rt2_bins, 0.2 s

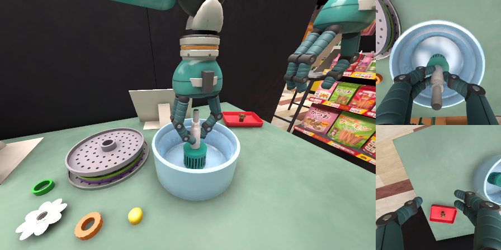R 418 -331 195, 0 0 -100, 0 100 0, 62, tips 0 -40 146, 12 39 147, -12 39 147. L 418 -78 95, 0 0 -100, 14 -99 1, 11, tips 0 15 145, 12 -13 146, -12 -13 146. Base. Head -11 30. Camera 196 -17 251, 85 -16 -50, -19 -98 0

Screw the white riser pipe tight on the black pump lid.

0 128 128 128 128 128 128 128 128 128 128 128 128 128 128 128 128 127 128 129 128 128 42 254 128 128 128 128 128 128 128 128 128 128 128 128 128 128
